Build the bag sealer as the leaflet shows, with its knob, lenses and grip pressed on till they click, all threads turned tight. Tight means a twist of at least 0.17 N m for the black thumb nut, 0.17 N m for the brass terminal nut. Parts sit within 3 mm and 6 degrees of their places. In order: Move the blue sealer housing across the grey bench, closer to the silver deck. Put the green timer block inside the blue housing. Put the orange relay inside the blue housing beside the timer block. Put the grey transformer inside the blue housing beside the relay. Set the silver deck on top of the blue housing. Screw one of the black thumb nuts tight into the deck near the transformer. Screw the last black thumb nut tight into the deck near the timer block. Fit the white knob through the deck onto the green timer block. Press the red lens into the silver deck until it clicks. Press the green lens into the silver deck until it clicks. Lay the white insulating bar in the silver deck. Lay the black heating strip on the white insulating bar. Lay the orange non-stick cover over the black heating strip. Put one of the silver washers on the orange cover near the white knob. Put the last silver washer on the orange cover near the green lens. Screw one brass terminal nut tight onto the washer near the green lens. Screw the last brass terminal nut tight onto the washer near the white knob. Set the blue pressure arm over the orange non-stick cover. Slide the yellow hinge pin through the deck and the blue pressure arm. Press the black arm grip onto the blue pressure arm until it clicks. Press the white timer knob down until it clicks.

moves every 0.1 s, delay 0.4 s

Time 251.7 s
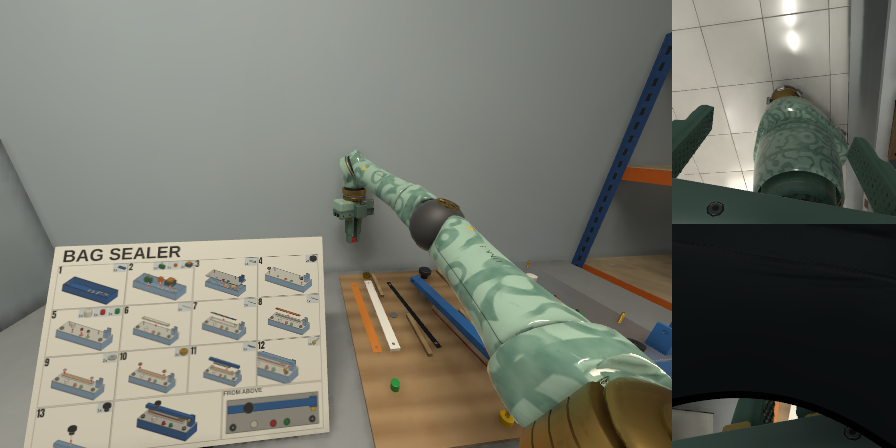C520 R516572405501600500590500544015e546534343 L408592195506600495526503596110e406541125 E454520

R502499500500500501500 B479470489
B475465487
B472461486
B470458485
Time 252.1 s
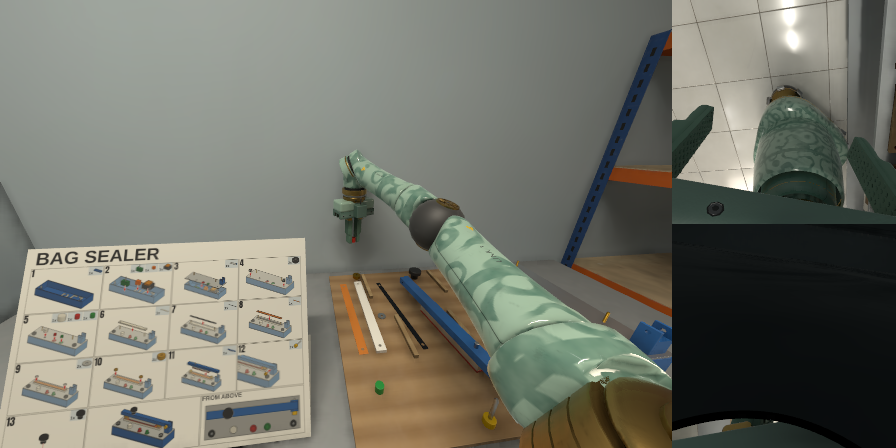C520 R516572405501600500590500544015e546534343 L408592195506600495526503596110e406541125 E454520

B469456484
B468455484
B467454484
B468455484
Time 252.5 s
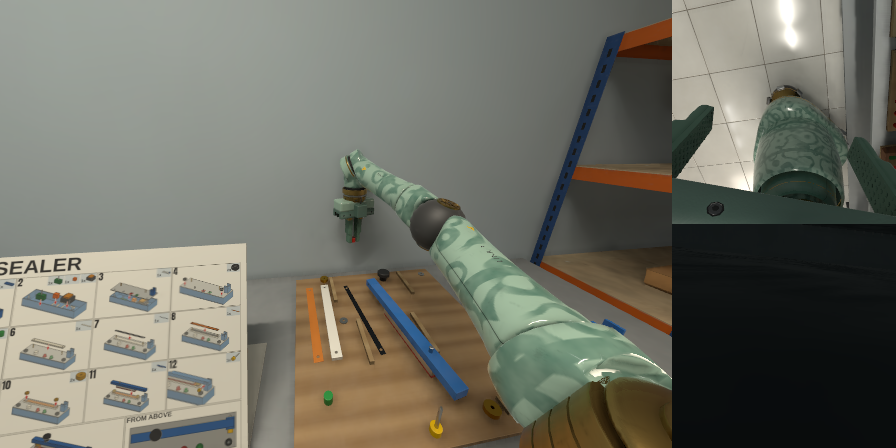C520 R516571405500600500590500544015e546534343 L408592195506600495526503597110e406541125 E454520

B470457484
B472461485
B474464487
B477468489
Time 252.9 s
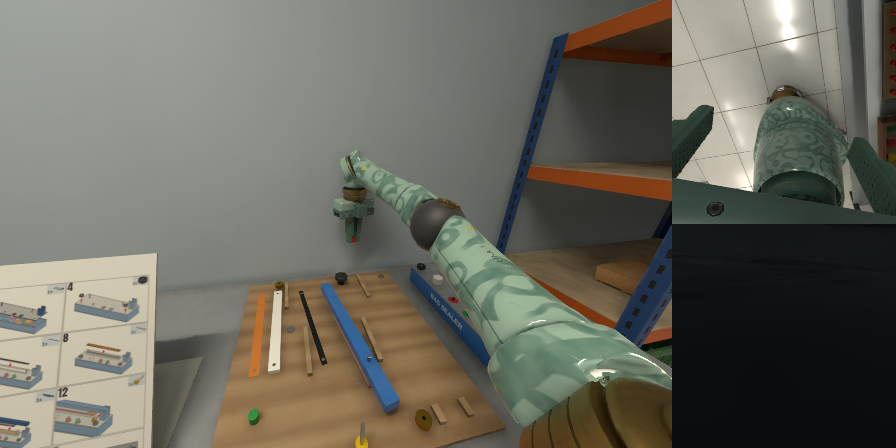C520 R516572405500600500590500544015e546534343 L408592195506600495526504597110e406541125 E454520

B481473490
B485479492
B490486495
B494492497
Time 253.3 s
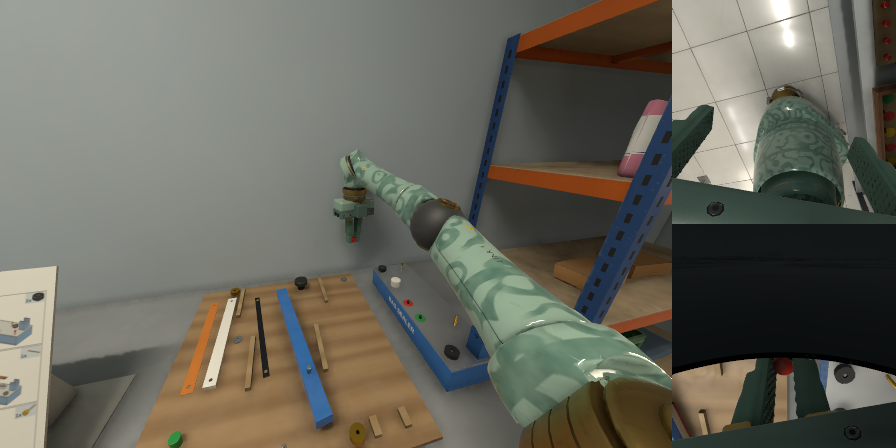C520 R515572405500600500590500544015e546534343 L408592195506600495526504597110e406541125 E454520

hold
hold
hold
hold
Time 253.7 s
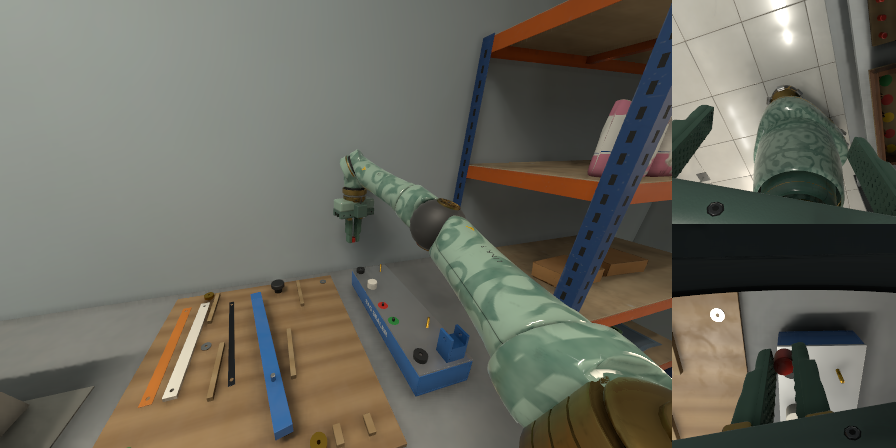C520 R515572405500600500590500544015e546534343 L408592195506600495526504597110e406541125 E454520

hold
R503499491500497500500
R505500480500493500500
R510501468500489500500e548505496
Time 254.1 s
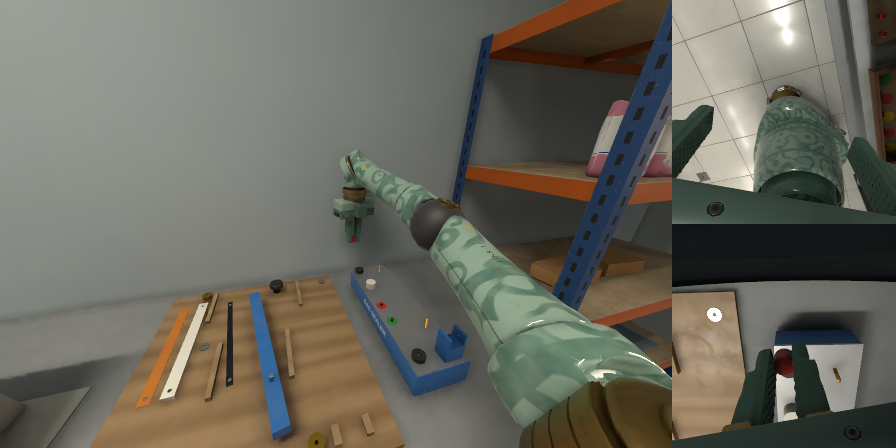C520 R516571405500600500590500544015e546534343 L408592195506600495526504596110e406541125 E454520

R512502459500485500500
R513502453499483500500
R513502453499483500500
R512502454499483500500
